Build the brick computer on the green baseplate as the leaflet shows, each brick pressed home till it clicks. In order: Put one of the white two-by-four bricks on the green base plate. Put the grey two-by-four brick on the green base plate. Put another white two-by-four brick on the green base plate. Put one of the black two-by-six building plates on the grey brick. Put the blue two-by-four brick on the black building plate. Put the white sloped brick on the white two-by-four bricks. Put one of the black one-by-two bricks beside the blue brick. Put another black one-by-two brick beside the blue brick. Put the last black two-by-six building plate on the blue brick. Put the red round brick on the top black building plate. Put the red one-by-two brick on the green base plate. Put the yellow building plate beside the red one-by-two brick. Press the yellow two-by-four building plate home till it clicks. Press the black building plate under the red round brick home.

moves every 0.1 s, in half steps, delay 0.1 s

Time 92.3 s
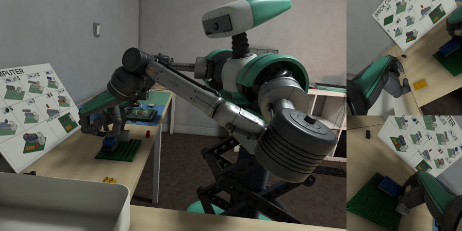C518 R450579431499600503400499503013t515528624i515568625m506545563r490543556l478541551e485525515 L458559371500600500600500491011t517472607i518434608m506457574r490460566l479461559e552536329

R500502500
hold
R500502500
hold
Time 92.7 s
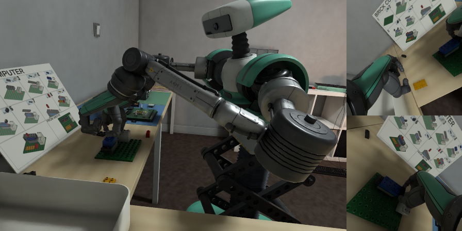C518 R450579431499600503400499503013t514528624i515568625m506545563r490543556l478541551e484525514 L458559371500600500600500491011t517472607i518434608m506457574r490460566l479461559e552536329

R501500503
R503500502
R503500499
hold
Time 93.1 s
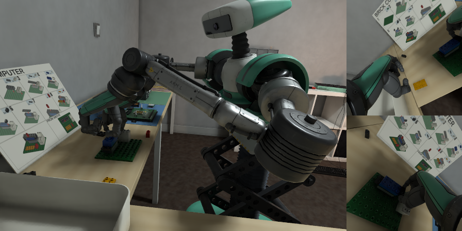C518 R450579432499600503400499503013t514528624i515568625m506545563r490543556l478541551e484525515 L458559371500600500600500491011t517472607i518434608m506457574r490460566l479461559e552536329

R499502497
R498502499
hold
hold
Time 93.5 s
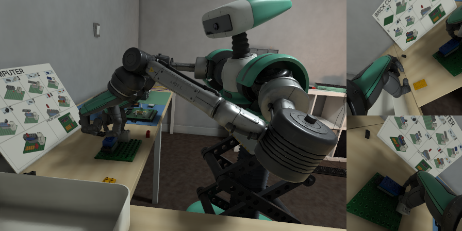C518 R450579431499600503400499503013t513528624i515568625m506545563r490543556l478541551e484525514 L458559371500600500600500491011t517472607i518434608m506457574r490460566l479461559e552536329

hold
R502502501
hold
hold
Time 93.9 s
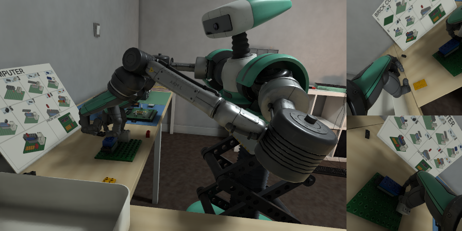C518 R450579431499600503400499503013t514528624i515568625m506545563r490543556l478541551e484525514 L458559371500600500600500491011t517472607i518434608m506457574r490460566l479461559e552536329

R500500500499504502500
R500498500497508501500
R500496500
R501496498499504502500
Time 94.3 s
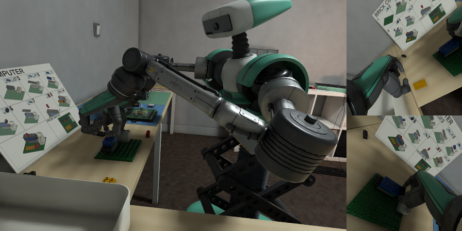C518 R450579431499600502400499507013t514528624i515568625m506545563r490543556l478541551e484526514 L458559371500600500600500491011t517472607i518434608m506457574r490460566l479461559e552536329

R501498498499504502500
R500502500500502500500
hold
R499502502
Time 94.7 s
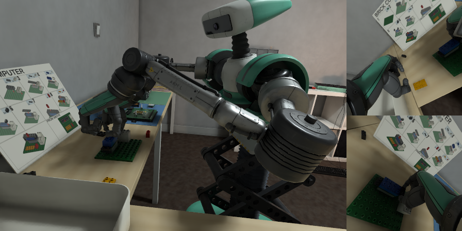C518 R450579431499600501400498509013t514528624i515568625m506545563r490543556l478541551e484526514 L458559371500600500600500491011t517472607i518434608m506457574r490460566l479461559e552536329

R500500500
R501500498
R503500499
hold
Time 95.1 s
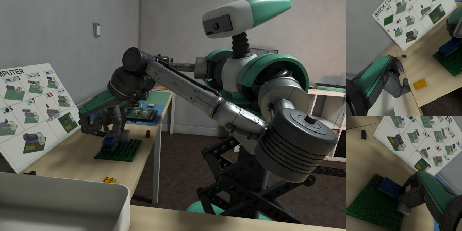C518 R450579431499600501400499508013t513528624i515568625m506545563r490543556l478541551e484526513 L458559371500600500600500491011t517472607i518434608m506457574r490460566l479461559e552536329

R501500503
hold
R499500502
R497500501
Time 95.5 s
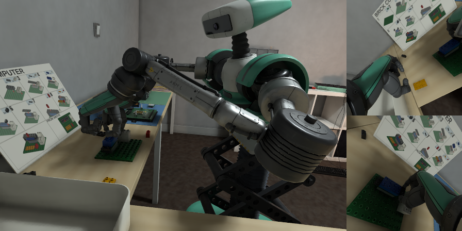C518 R450579431499600501400498508013t514528624i515568625m506545563r490543556l478541551e484526514 L458559371500600500600500491011t517472607i518434608m506457574r490460566l479461559e552536329

R498500499
R501500498
R503500499
hold
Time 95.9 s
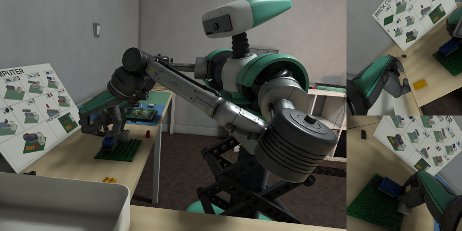C518 R450579431499600501400498509013t513528624i515568625m506545563r490543556l478541551e484526514 L458559371500600500600500491011t517472607i518434608m506457574r490460566l479461559e552536329

hold
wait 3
R502502501
hold
hold
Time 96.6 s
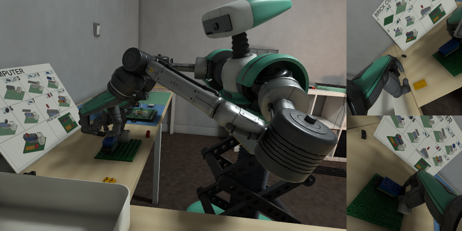C518 R450579431498600501400498508013t514528624i515568625m506545563r490543556l478541551e484526514 L458559371500600500600500491011t517472607i518434608m506457574r490460566l479461559e552536329

R502508501
R502516501
R502520501
R500520500
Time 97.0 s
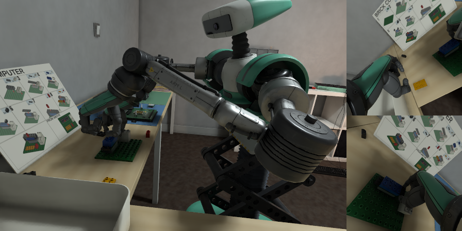C518 R450580431498600501400498509013t513528624i515568625m506545563r490543556l478541551e484527514 L458559371500600500600500491011t517472607i518434608m506457574r490460566l479461559e552536329

R500522500
R500520500
R500512500e500496500
R502504501
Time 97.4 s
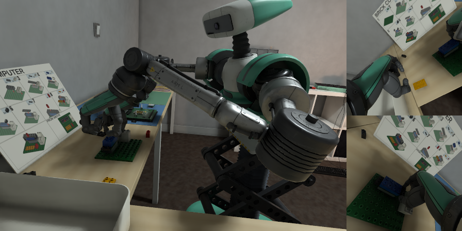C518 R450581431498600501400498509013t513528624i515568625m506545563r490543556l478541551e484527514 L458559371500600500600500491011t517472607i518434608m506457574r490460566l479461559e552536329

R502504501
hold
hold
Lt500501501i499499502
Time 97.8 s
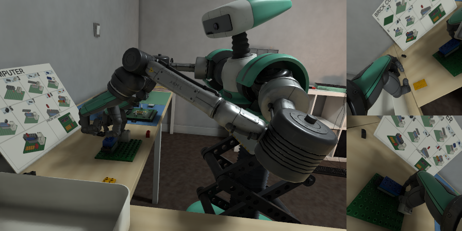C518 R450580431498600501400498509013t513528624i515568625m506545563r490543556l478541551e484526514 L458559371500600500600500491011t517472607i518434608m506457574r490460566l479461559e552536329

Lt501507509i498491511
Lt501519517i497477517
Lt501532515i499468513
Lt498532507i500474505
Li501487500
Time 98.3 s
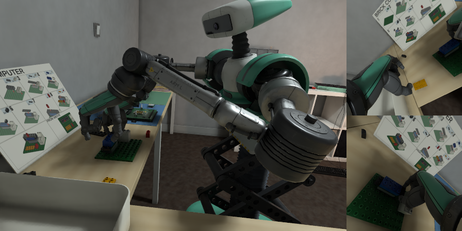C518 R450580431498600501400498509013t513528624i515568625m506545563r490543556l478541551e484526514 L458559371500600500600500491042t519490623i514411625m506456574r490460566l479461559e552536329

Lt497509499i500494499
Lt498504499i500497499
hold
hold
Rt502519494i503480494 L476504502500494500500t500494501i500506501
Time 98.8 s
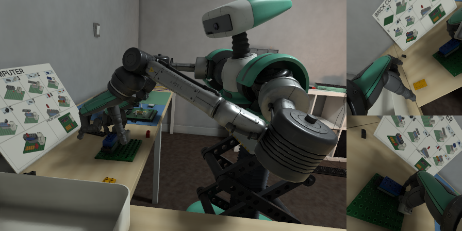C518 R450580431498600501400498509013t513528624i515568625m506545563r490543556l478541551e484526514 L458559371500600500600500491071t515512623i515395624m506456574r490460566l479461559e552536329

R500504500t500501500i500499500 L449506505500486500500t500488501i500512501
Rt500499500i500501500 L424510508500478500500t500489501i500512501
Rt500499500i500501500 L411512507498472499500t500488500i500508499
Rt500499500i500502500 L406514508500468500500t500488500i500509499
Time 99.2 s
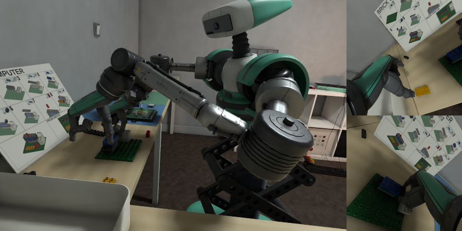C518 R450580431498600501400498508016t513526624i514570625m506545563r490543556l478541551e484526514 L449560371500600501600500500055t515502624i515407626m506456574r490460566l479461559e543538333

R500496500t500498500i500502500 L407514509499464502500t500487500i500511500
R500472500500498500500t501493500i500506500m500499504r500498503l500500502 L413516508499464502500t500487500i500513500
R500444504498494499500t502493500i501504500m500498507r500499503l500499503 L415520507499464502500t500497500i500504500e433494561
R499420513498488499500t502496500i501501500m500498507r500498506l501498506 L415530507499464502500t501485498i501515498m500500498r500500498l500500499e437492566
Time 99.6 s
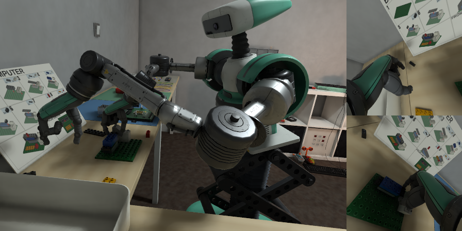C518 R450579431499600501400498508020t513523624i514573625m507544564r490543557l478541551e484525514 L429564373501600501597499524034t515487624i515419625m506456574r490460566l479461559e526541344

R498404524500484500500m500500506r500499503l500499503 L420540507497464501500t500499500i500503500m499500500r500501500l500500501
R494404543500480500500m500501505 L433558508497468501500t500498500m500500501r500500501
R491414560500476500500r500500502l500500502e520468574 L450568506498472503500m500500501r500500501
R490430579500474500500r500500503e529474586 L471564502499480502500
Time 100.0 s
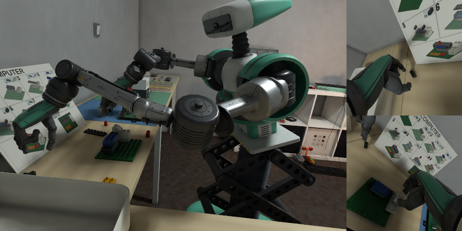C518 R449560436499600501400499497024t515519624i515574625m507543572r490541561l478540556e486518522 L413572373501600500588499548025t515481624i515426625m506457574r490460566l478461560e513540359

R488446590499474497500r500500502 L488550500499488502500t500499500
R488462599499474497500r500500502l501500502 L497526501
R486480605499474497500
R485490607500472500500
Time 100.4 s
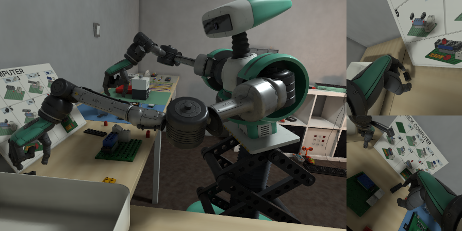C518 R446548455499600500403499478024t515519624i515574625m506544574r490541564l478540558e494516542 L409583374501600500583500556025t515481624i515425625m506456574r490460566l478461560e511543365

R485496607500472500500r500499501 L501500498
R485500607501474498500e565512572
R485500607499476497500r500499501l500499501
R485498604498480499500
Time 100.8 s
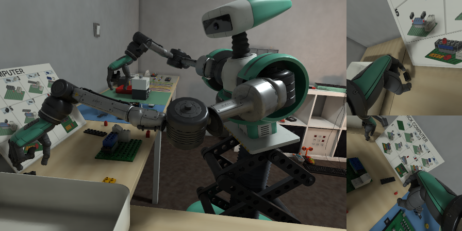C518 R443547478499600500409500459024t515519624i515574625m506544574r490540566l479540559e507519560 L409583373500600500583500556025t515481624i515425625m506456574r490460566l478461560e511543364

R486498598500482500500
R490500579500486500500
R493500556501490498500
R496500528
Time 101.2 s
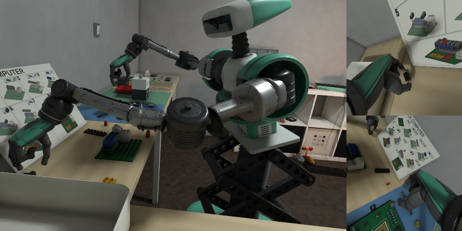C518 R440547498500600499415499447024t515519624i515574625m506544574r490540566l479539560e518522569 L409583373500600500583500556025t515481624i515425625m506456574r490460566l478461560e511543364

hold
R500500500
hold
hold
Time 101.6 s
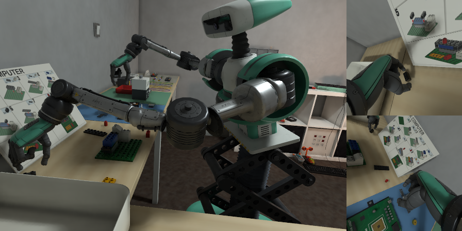C518 R439547502501600500416500445024t515519624i515574625m506544574r490540566l479539560e519522570 L409583373500600500583500556025t515481624i515425625m506456574r490460566l478461560e511543364

L499500490500498500500
L496504479
L496512479502498501500
L498522487502498501500
L499526493
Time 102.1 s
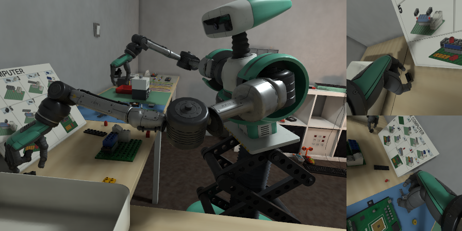C518 R439547502501600500416500445024t515519624i515574625m506544574r490540566l479539560e519522570 L408584370500600500582500557025t515481624i515425625m506456574r490460566l478461560e511543364

L501522498
L500512500
hold
hold
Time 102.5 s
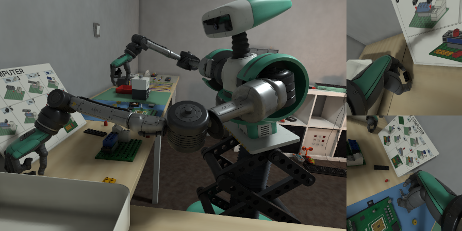C518 R439547502501600500416500445024t515519624i515574625m506544574r490540566l479539560e519522570 L408589369500600500582500558025t515481624i515425625m506456574r490460566l478461560e512545364

hold
Lt500495500i500505500
hold
Li500505500
Lt500496500i500505500
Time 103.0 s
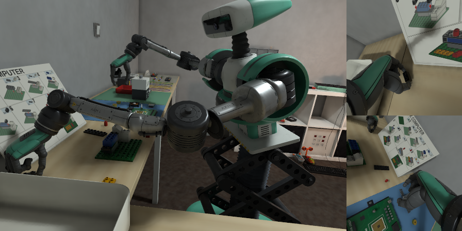C518 R439547502500600500416500445024t515519624i515574625m506544574r490540566l479539560e519522570 L408589369500600500582500558019t515477624i515429625m506457574r490460566l478461560e512545364

Li500505500
Lt500496500i500505500
Lt500494498i501507498r500500499l501500499
Lt502479494i503521493m500500497r500500497l501500497
Lt503466486i505533485
Lt504463484i506535483m500500497r500500497l501500497
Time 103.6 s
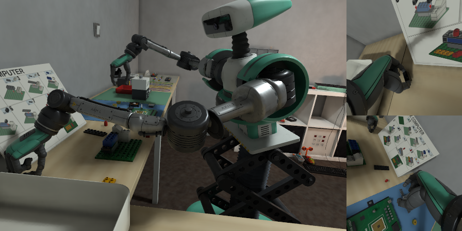C518 R439547502501600500416500445024t515519624i515574625m506544574r490540566l479539560e519522570 L408589369500600500582500558015t515474624i516433625m506456574r490460565l479461559e512545364

L503486502500502500500t504463484i505536483m500500497r500500497l501500497
L506462506500506500500m500500497r500500497
L521448519500512500500m500500497r500500497l500500498
L546448540500522500500m500500497r500500497l500500498e525492457
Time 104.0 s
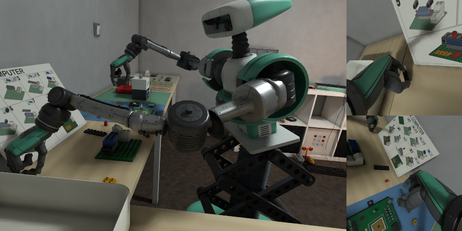C518 R439547502501600500416500445024t515519624i515574625m506544574r490540566l479539560e519522570 L408586370500600500583500556013t515473624i516433625m506456569r490460561l479461555e512544363

L565460555500530500500e534500448
L572476564500534500500t505464484i505536483m500500497r500499497l500499498e537508452
L574492568500536500500
L573498567501536498500m500500497
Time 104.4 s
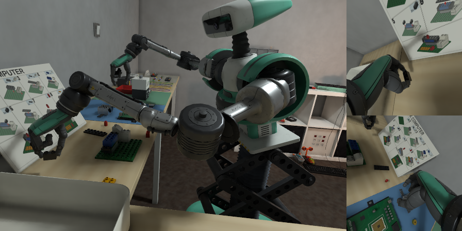C518 R439547502501600500416500445024t515519624i515574625m506544574r490540566l479539560e519522570 L420577381499600500592501539013t515473624i516433625m506456566r490460558l479461553e518544354

L574498565501536498500
L575500566501536498500t506464484m500499498r500499499l500499499
L576502569501534498500
L573500567501532498500e519502483
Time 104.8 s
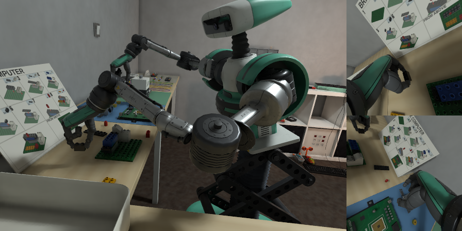C518 R439547502501600500416500445024t515519624i515574625m506544574r490540566l479539560e519522570 L435577396499600500599501514013t515473624i516433625m506456563r490459557l479460552e525547347

L562502556501524498500r499498499l500499499
L545504539500516500500
L527506525
L510504510501504498500
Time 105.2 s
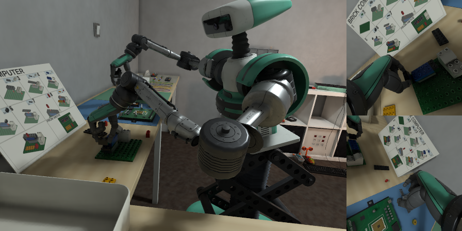C518 R439547502501600500416500445024t515519624i515574625m506544574r490540566l479539560e519522570 L448578408499600500600501496013t516473624i516433625m506455563r490457556l478458551e528548345

hold
hold
hold
L500502500
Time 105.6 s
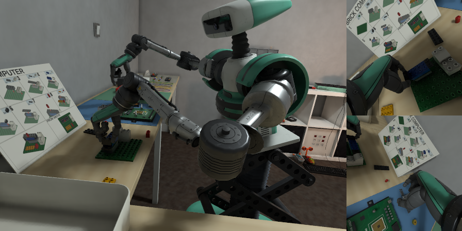C518 R439547502501600500416500445024t515519624i515574625m506544574r490540566l479539560e519522570 L449578409500600500600500494013t516473624i516433625m506455563r490457556l478458550e528548345

L497508501
L497510501
L498508499
L500508500
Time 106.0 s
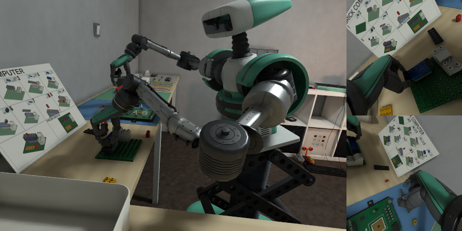C518 R439547502501600500416500445024t515519624i515574625m506544574r490540566l479539560e519522570 L448580409500600500600500494013t516473624i516433625m506455563r490457556l478458550e528549345

L500508500
hold
hold
L500508500
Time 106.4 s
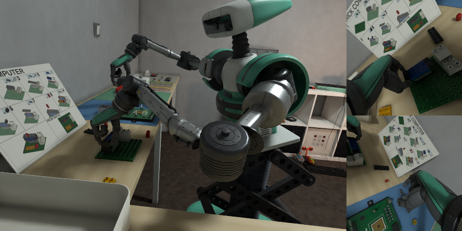C518 R439547502500600500416500445024t515519624i515574625m506544574r490540566l479539560e519522570 L448581409500600500600500494013t516473624i515433625m506455563r490457556l478458550e529549345

L500516500
L500520500
L500520500t503464484
L500522500
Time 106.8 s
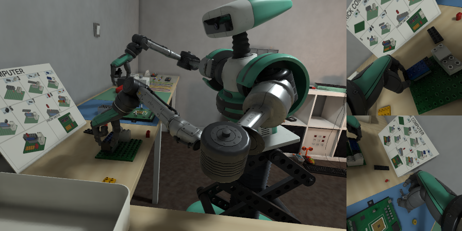C518 R440547502500600500416500445024t515519624i515574625m506544574r490540566l479539560e519522570 L448582409499600500600501494013t516473624i515433625m506455563r490457556l478458550e529550345

L500520500
L500512500
L500504500
L500504500
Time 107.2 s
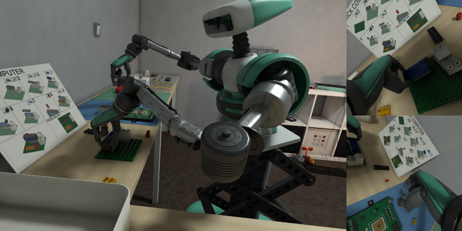C518 R440547502500600500416500445024t515519624i515574625m506544574r490540566l479539560e519522570 L448582409500600500600500494013t516473624i515433625m506455563r490457556l478458550e529550345

hold
hold
Lt502481494i503519494
Lt500501500i500501500
Li500499500
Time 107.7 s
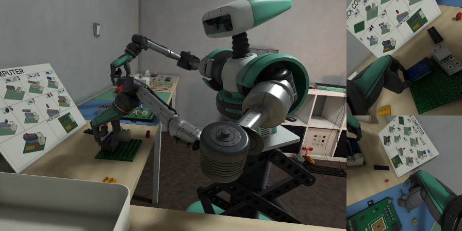C518 R439547502500600500416500445024t515519624i515574625m506544574r490540566l479539560e519522570 L448582409500600500600500494014t516473624i515433625m506455563r490457556l478458550e529550345

Lt500501500i500499500
Lt500501500i500498500
Lt500502500i500498500
Lt500506500i500494500m500501504r500501504l500501503
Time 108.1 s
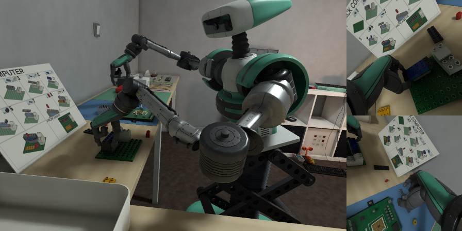C518 R439547502501600500416500445024t515519624i515574625m506544574r490540566l479539560e519522570 L448583409500600500600500494018t516476624i515430625m506455563r490457556l478458550e529550345

Lt500505500i500495500m500502507
Lt500503500i500498500m500502508r500502507l501502506
Lm500500506l501501503
L500486500500504500500m500499505r500499503l501502503
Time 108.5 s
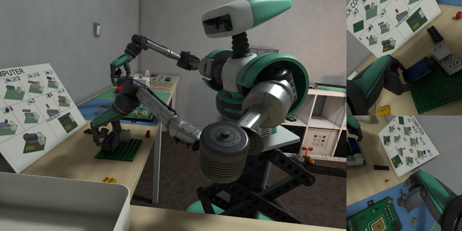C518 R439547502500600500416500445024t515519624i515574625m506544574r490540566l479539560e519522570 L448583409500600500600500494024t515481624i515426625m506458570r490459561l478460555e529550345

L501464503500512500500t500499501r500500502l501501503
L497452510500522500500r500500502
L491456520502532501500
L488468530502538501500r500500501l500500501
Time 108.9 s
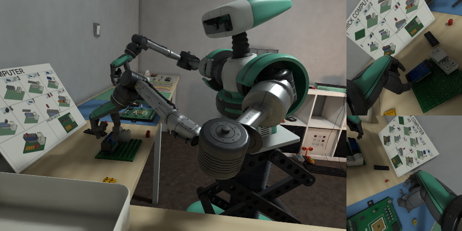C518 R439547502500600500416500445024t515519624i515574625m506544574r490540566l479539560e519522570 L448575410500600500598500483023t515480625i515426625m506457574r490459565l479461558e528548345

L486478533502540501500r500501501e481486512
L486486533502540501500
L486492536502540501500
L486496536502538501500
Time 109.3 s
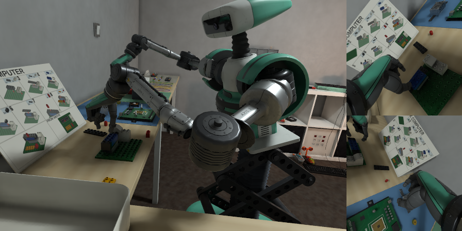C518 R439547502500600500416500445024t515519624i515574625m506544574r490540566l479539560e519522570 L444571418500600501589501455023t515480625i515426625m506457574r490460566l479461559e524545348

L484498537501538503500
L485500538501538503500
L484500539502540501500
L484504539502538501500
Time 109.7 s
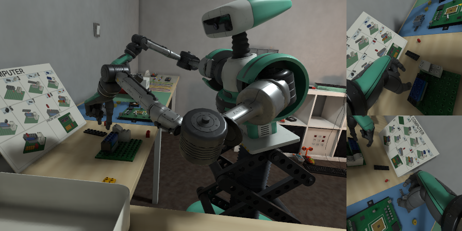C518 R439547502500600500416500445024t515519624i515574625m506544574r490540566l479539560e519522570 L441571426499600502573502431023t515480625i515426625m506457574r490460566l479461559e519546354

L485512538502534501500
L490516526502524501500
L496508511
hold
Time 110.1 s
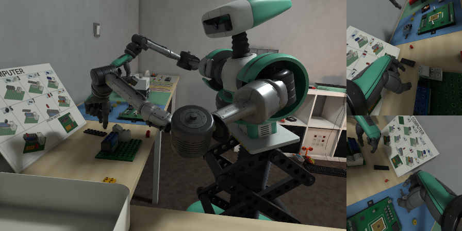C518 R439547502501600500416500445024t515519624i515574625m506544574r490540566l479539560e519522570 L438574432500600503556502417023t515480625i515426625m506457574r490460566l479461559e514547361

hold
L500500500
R500498500 L500500500
R500496500 L500498500
Re497508501 L501496498e493504496
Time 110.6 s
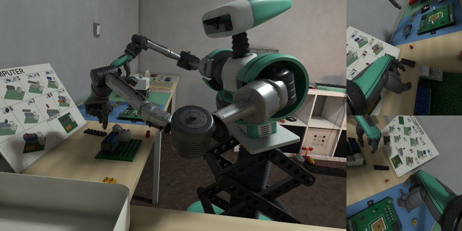C518 R439547502501600500416500445024t515519624i515574625m506544574r490540566l479539560e519522570 L438573432500600503556503417023t515480625i515426625m506457574r490460566l479461559e514547361

R503496499e495518502 Le488514493
R502500501500500500500e491530500 Le483524493
R500496500e487534499 L498494499e482526495
Re483536497 Le480530495
